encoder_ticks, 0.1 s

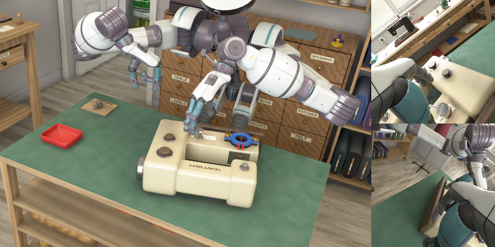R joints 121 38 -56 95 116 -95 -42, 690 -91 212, 0 0 -100, -27 96 0, 26, tips 21 26 153, 22 90 154, 9 54 93. L joints 121 48 -61 118 65 -93 55, 730 143 168, 2 0 -100, -99 13 -2, 119, tips 22 14 152, 34 -130 154, 9 -130 154. Torso joints 277. Base. Camera 1873 537 874, -80 -31 -52, -41 91 8
3427,2486,1409,3128,3368,970,1570,26,21,26,153,22,90,154,9,54,93,3421,2595,1350,3385,2785,990,2673,119,22,14,152,34,-130,154,9,-130,154,277,0,0,2048

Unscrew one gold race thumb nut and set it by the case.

3427,2486,1409,3128,3368,970,1570,26,21,26,153,22,90,155,8,54,94,3419,2600,1352,3386,2790,997,2661,119,22,11,152,34,-127,154,9,-129,154,277,0,0,2048
